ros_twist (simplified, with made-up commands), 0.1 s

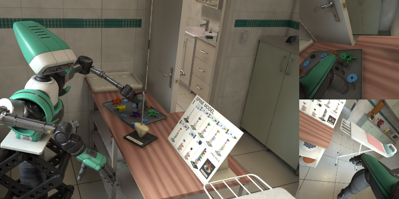R 370 -456 227, 0 0 -100, 100 0 0, 96, tips 15 -12 123, 21 106 124, 4 106 125, -13 107 122, -28 104 102. L 559 398 62, 33 -16 -93, -44 -90 0, 26, tips 15 -18 125, 15 -75 126, 6 -43 74, -10 -40 66, -21 -39 60. Base. Camera 495 -1348 958, 5 91 -41, 100 -2 7

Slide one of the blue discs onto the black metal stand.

right_twist: {linear: {x: 0.000, y: 0.000, z: 0.000}, angular: {x: 0.00, y: 0.00, z: 0.00}}
right_gripper: {position: 0.096}
right_thumb: {thumb_x: 0.000, thumb_y: 0.000, thumb_z: 0.000}
right_index: {index_x: 0.000, index_y: 0.000, index_z: 0.000}
right_middle: {middle_x: 0.000, middle_y: 0.000, middle_z: 0.000}
right_ring: {ring_x: 0.000, ring_y: 0.000, ring_z: 0.000}
right_little: {little_x: 0.000, little_y: 0.000, little_z: 0.000}
left_twist: {linear: {x: 0.003, y: 0.016, z: -0.088}, angular: {x: -0.03, y: -0.03, z: 0.03}}
left_gripper: {position: 0.026}
left_thumb: {thumb_x: 0.000, thumb_y: 0.000, thumb_z: 0.000}
left_index: {index_x: 0.000, index_y: 0.000, index_z: 0.000}
left_middle: {middle_x: 0.000, middle_y: 0.000, middle_z: 0.000}
left_ring: {ring_x: 0.000, ring_y: 0.000, ring_z: 0.000}
left_little: {little_x: 0.000, little_y: 0.000, little_z: 0.000}
cmd_vel: {linear: {x: 0.000, y: 0.000}, angular: {z: 0.00}}
